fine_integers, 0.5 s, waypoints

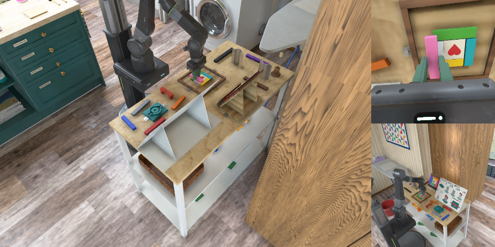R 475 56 908, 0 0 -100, 3 100 0, 21. Base. Camera 1271 -834 1949, -45 44 -78, 73 68 -4
47543,5586,90837,-399,-31389,-1,2052,0,0,0

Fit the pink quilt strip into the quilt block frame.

47113,4403,89564,-293,-31437,125,1461,-1,-3,-1
